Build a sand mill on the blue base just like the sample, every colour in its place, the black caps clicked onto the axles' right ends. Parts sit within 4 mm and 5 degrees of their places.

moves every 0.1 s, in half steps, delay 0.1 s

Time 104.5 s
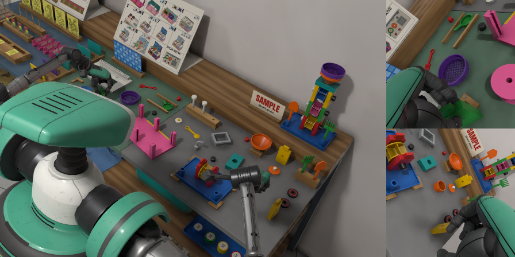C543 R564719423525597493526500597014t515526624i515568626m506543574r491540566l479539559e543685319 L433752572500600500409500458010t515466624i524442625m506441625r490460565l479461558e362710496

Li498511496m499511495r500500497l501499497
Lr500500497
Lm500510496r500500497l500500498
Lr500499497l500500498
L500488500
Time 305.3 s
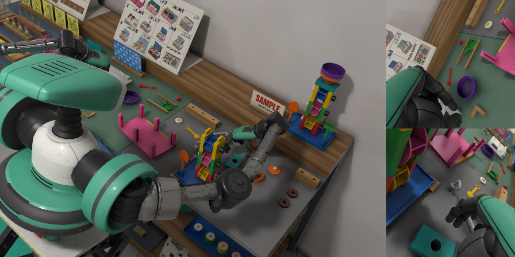C543 R567751498500600500413500550059t515510625i524583625m507584625r490540566l479539560e547708419 L434719550489597523410500457000t515463624i516443626m506456574r490460566l479461559e336682509

R500516500
R500532500499502498500
R500542500
R501540502
R500532500
R499524498
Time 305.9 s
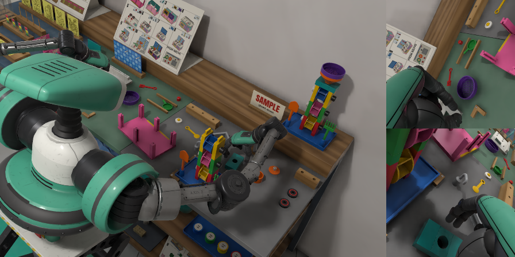C543 R567759498500600500414501551059t515510625i524583625m507584625r490540566l479539560e546711420 L434719550489597523410500457000t515463624i516443626m506456574r490460566l479461559e336682509

R500512500
hold
hold
hold
Rt500506500i500495500m500495500
hold
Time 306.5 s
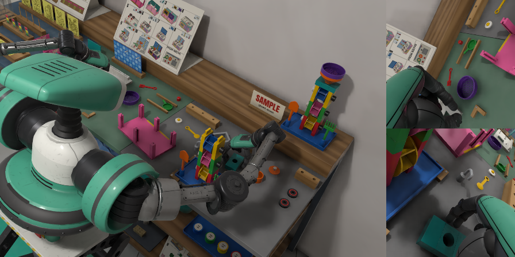C543 R567762499501600500414501551058t515510625i524583625m507583625r490540566l479539560e546712420 L434719550489597523410500457000t515463624i516443626m506456574r490460566l479461559e336682509

Ri500495500m500495500
Rt500504500i500495500m500495500
Rt500504500i500495500m500495500
Rt500504500i500495500m500495500
Rt500504500i500495500m500495500
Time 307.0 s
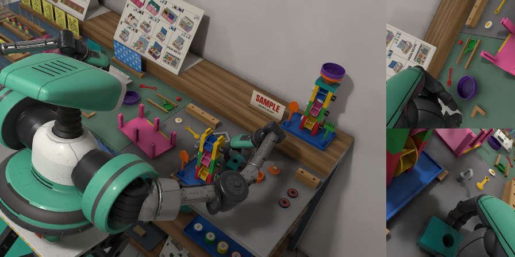C543 R567762499501600500414501551042t515517625i524575625m506575625r490540566l479539560e546712420 L434719550489597523410500457000t515463624i516443626m506456574r490460566l479461559e336682509

Rt500504499i500499500m500498499
Rt501513497i499496499m500495498r500500498l500501498
Rt501521495i499492498m499492497r500500497l501500497
Rt501522495i499490498m499490497r500500497l501501497
Ri499488498m500488497r500500497l501501497
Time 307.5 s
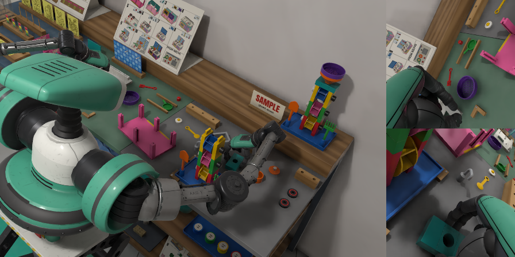C543 R567762498501600500414501551039t515520624i523574625m506574625r490540564l479539557e546712420 L434719550489597523410500457000t515463624i516443626m506456574r490460566l479461559e336682509

Rr500500497
Rm500489497r500500497l500500498
Rt502522495r500500497l500500498
R500486500
R500466500r500501497l500501498
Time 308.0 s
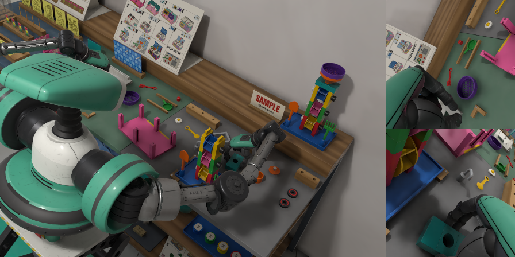C543 R567761498500600500414501551039t515519624i524573625m507573625r490540559l479540553e546712420 L434719550489597523410500457000t515463624i516443626m506456574r490460566l479461559e336682509

R499442498500504500500e512476488
R498426497500508500500e515470479
R494412494500514500500r500501499l500501499
R490398492500520500500
R487388489500528500500
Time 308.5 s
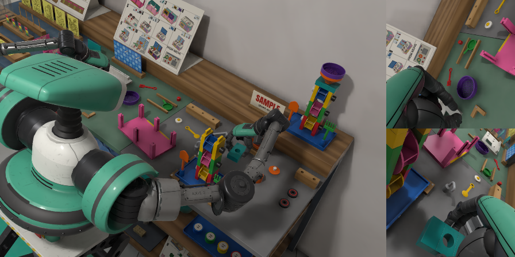C543 R567745498501600500418501557039t515519624i524573625m507573625r490542557l478542551e549706416 L434720550489597523410500457000t515463624i516443626m506456574r490460566l479461559e336682509

R485388486500532500500r499501499
R481390484501538502500e513466452
R476392479501544502500e512464446
R469396476500552500500
R465404472500558500500
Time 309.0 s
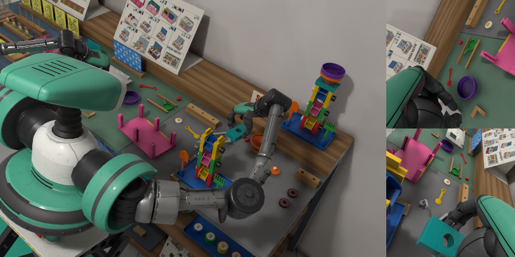C543 R561716493501600500441500581039t515519624i524573625m507573625r489543556l478542551e552698404 L434719550489597523410500457000t515463624i516443626m506456574r490460566l479461559e336682509

R461416470500564500500
R460432468498564501500
R459446467499564503500
R459460467499566503500
R460472468500566500500
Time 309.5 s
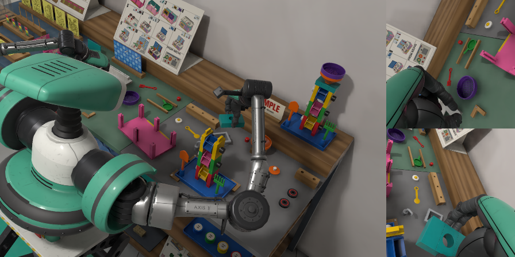C543 R551698485500600500493500600039t515519624i524573625m507573625r489543556l478542551e553692389 L434719550489597523410500457000t515463624i516443626m506456574r490460566l479461559e336682509

R460482468500564500500e495478473
R461494470498564501500e497480479
R464504471498564501500
R469514476500558500500
R478518483500546500500
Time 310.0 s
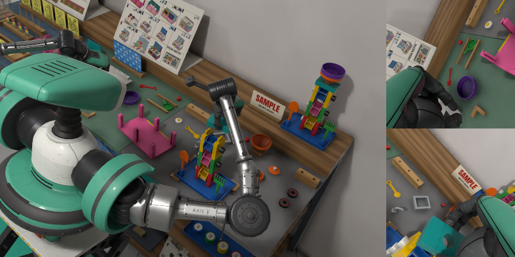C543 R541696477500600500548500588039t515519624i524573625m507573625r489543556l478542551e552687382 L434719550489597523410500457000t515463624i516443626m506456574r490460566l479461559e336682509

R487514489498530501500
R492506495498514501500
hold
hold
hold
R500502500502500499500
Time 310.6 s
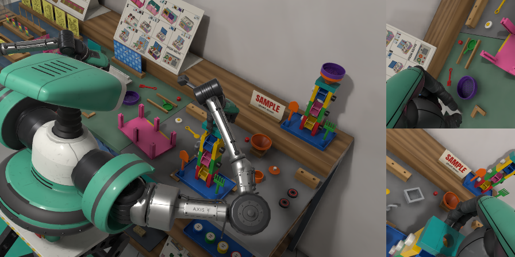C543 R539699475499600500564500577039t515519624i524573625m507573625r489543556l478542551e552687384 L434719550489597523410500457000t515463624i516443626m506456574r490460566l479461559e336682509

R499506498503502498500
R499508498504502500500
R499510498504502500500
R499510498504502500500
R499510498
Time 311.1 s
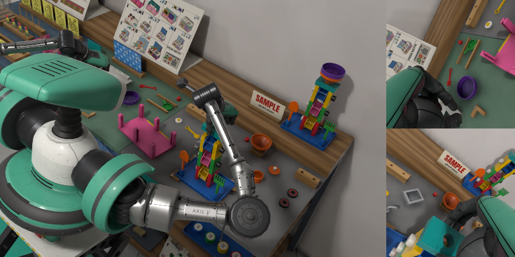C543 R539701475500600503565497576039t515519624i524573625m507573625r489543556l478542551e552688382 L434719550489597523410500457000t515463624i516443626m506456574r490460566l479461559e336682509

R499510498
R500510500
R500510500
R500510500
R500510500
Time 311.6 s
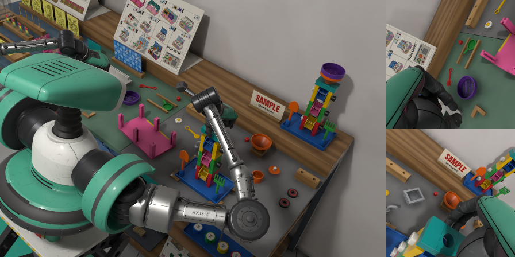C543 R538704475500600504565497576039t515519624i524573625m507573625r489543556l478542551e551689380 L434719550489597523410500457000t515463624i516443626m506456574r490460566l479461559e336682509

R500510500
R499510498
R499510498
hold
R500504500
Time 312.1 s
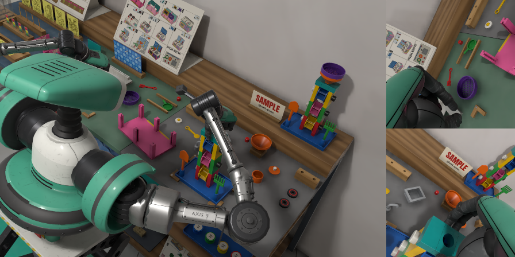C543 R538706475500600504565496576039t515520624i524573625m507573625r489543556l478542551e551690379 L434719550489597523410500457000t515463624i516443626m506456574r490460566l479461559e336682509

hold
hold
R500500500
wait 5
Rt501514498i499493499m499493498
Rt500503500i500498500m500498500
Rt500499500i500501500m500501500
Rt500499500i500501500m500502500
Rt500499500i500502500m500502500
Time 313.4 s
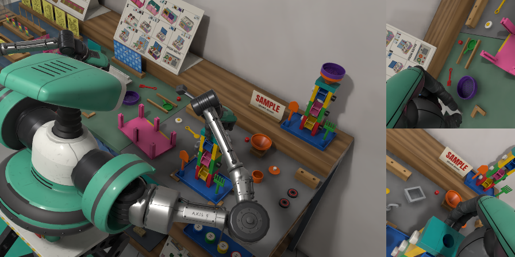C543 R538706475500600504565497576042t515517624i524574626m507574626r489543556l478542551e551690379 L434719550489597523410500457000t515463624i516443626m506456574r490460566l479461559e336682509

Rt500498500i500503500m500502500
Rt500494500i500507500m500506500r500499502l500499501
Rt500495500i500505500r501497503l501498505
Rt500497500r500498506l500499503
Rr500499504l501498503
Rl501498503
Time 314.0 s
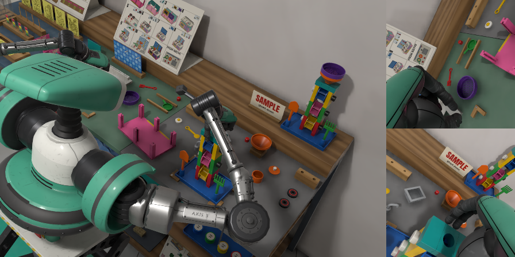C543 R538706475500600504565497576054t515512624i524581626m506581626r490540560l478540555e551690379 L434719550489597523410500457000t515463624i516443626m506456574r490460566l479461559e336682509

Rr500500502
Rr500500502
Rr500500502l500500502
R500496500r500500502
R500484500r500500502
R500474500l500501501
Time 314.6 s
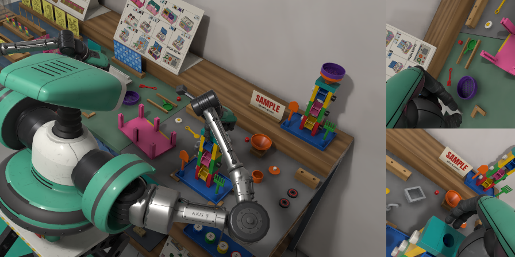C543 R539706475500600504565497576054t515512624i524581626m506581626r490540564l479538559e551690379 L434719550489597523410500457000t515463624i516443626m506456574r490460566l479461559e336682509

R499472498
R499476498
R500486500
hold
hold
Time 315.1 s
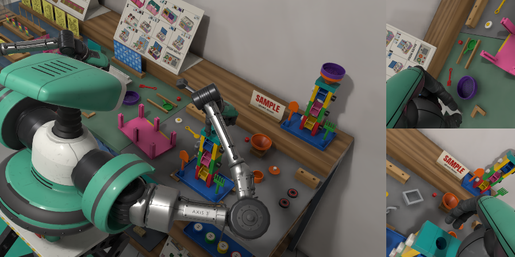C543 R538700475500600504565497576054t515512624i524581626m506581626r490540566l478539560e552688381 L434719550489597523410500457000t515463624i516443626m506456574r490460566l479461559e336682509

R518490515500496500500t500499500i500501500m500501500
R540480532500490500500t500494500i500507500m500507500
R564480548500484500500t500488500i500513500m500512500
R577488558500480500500t500484500i500516500m500516500
R583502564500478500500t500486499m500514499
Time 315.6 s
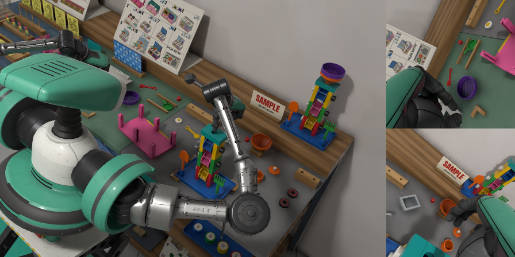C543 R546697481500600504560497580068t515506625i524588626m507588626r490540566l478539560e552688385 L434719550489597523410500457000t515463624i516443626m506456574r490460566l479461559e336682509

R583512564499478498500i500508499e503504543
R582524563499478498500e501504541
R581532561501478497500t500499500i500502500m500501500
R577546558499478498500
R574554556499480498500
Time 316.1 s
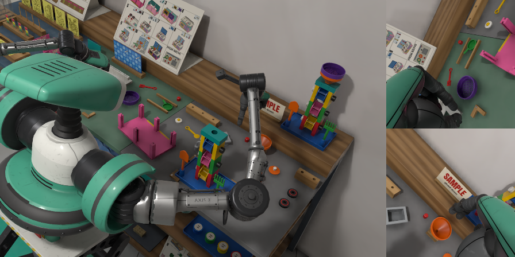C543 R567701497499600502543499590096t515492624i524603625m507602625r490540566l478539560e553690397 L434720550489597523410500457000t515463624i516443626m506456574r490460566l479461559e336682509

R567566553502480499500
R562572549502482499500
R556580543501484497500
R551586537501484497500
R541594529501486497500
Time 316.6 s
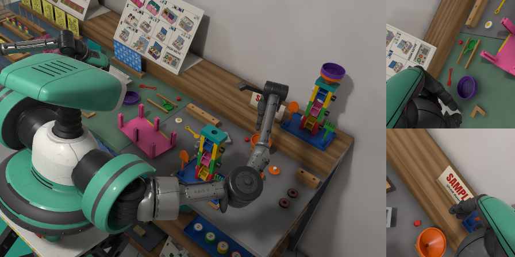C543 R584717510499600501527499596095t515492624i524602626m507602625r490540566l478539560e551695411 L434719550489597523410500457000t515463624i516443626m506456574r490460566l479461559e336682509

R532592525499488498500
R522578517499492498500
R513560511502494499500e493514516
R507534503
R503510501
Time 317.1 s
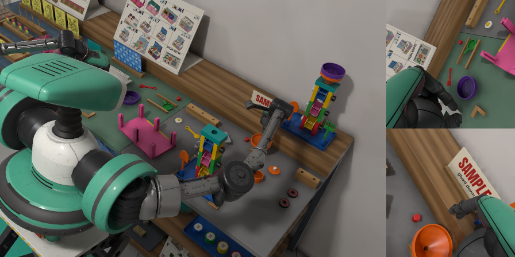C543 R592738516500600500517500599095t515492624i524602626m507602625r490540566l478539560e548701420 L434719550489597523410500457000t515463624i516443626m506456574r490460566l479461559e336682509

hold
hold
R501516502
R503532501497500499500
R503540501
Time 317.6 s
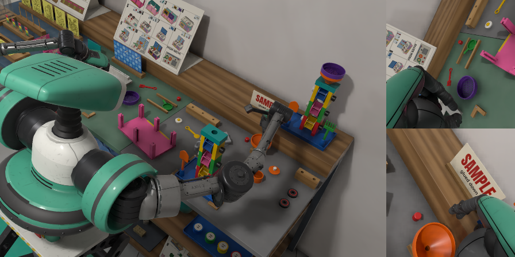C543 R592742517500600501517499599095t515492624i524602626m507602625r490540566l478539560e548702421 L434719550489597523410500457000t515463624i516443626m506456574r490460566l479461559e336682509

R501538502
R498532501
R500522500
R499510498
R499504498
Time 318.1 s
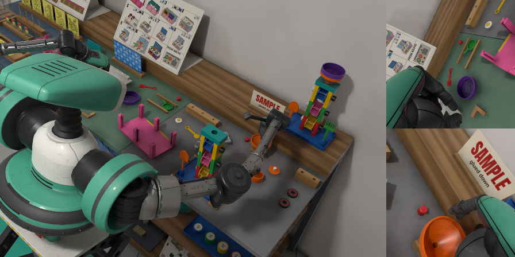C543 R593750517500600499517500599095t515492624i524602626m507602625r490540566l478539560e547705422 L434719550489597523410500457000t515463624i516443626m506456574r490460566l479461559e336682509

hold
hold
Rt500505501i500499500m500496501
Rt500507501i500497500m500494501
R502500499t500506500i500497500m500495500
Rt500504500i500496500m500496500
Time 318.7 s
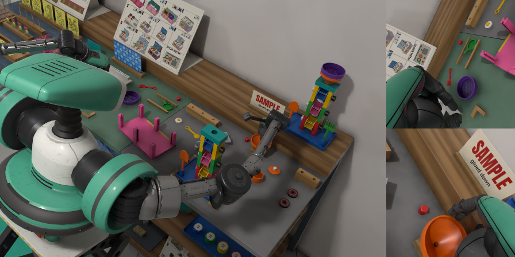C543 R592750517500600500517500599086t515497625i524599626m507598626r490540566l478539560e547705421 L434719550489597523410500457000t515463624i516443626m506456574r490460566l479461559e336682509

Rt500503500i500496500m500496500
Rt500504500i500496500m500495500
Rt500504500i500497500m500495500
Rt500504500i500497500m500495500
Rt500498500i500497500m500501500
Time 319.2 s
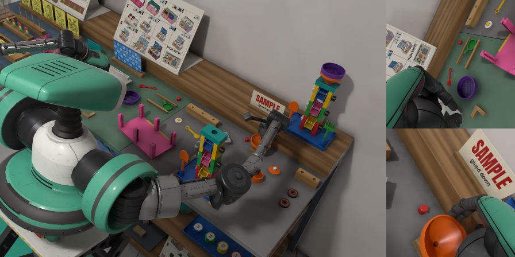C543 R593750517500600500517500599076t515502625i524593626m506592626r490540566l478539560e547705422 L434719550489597523410500457000t515463624i516443626m506456574r490460566l479461559e336682509

Ri500497500
Rt500504500i500501500m500499500
Rt500509500i500499500m500495499r500501499l501500498
Rt500513500i500496500m500493499r500500497
Ri500494501r500500497l501500497
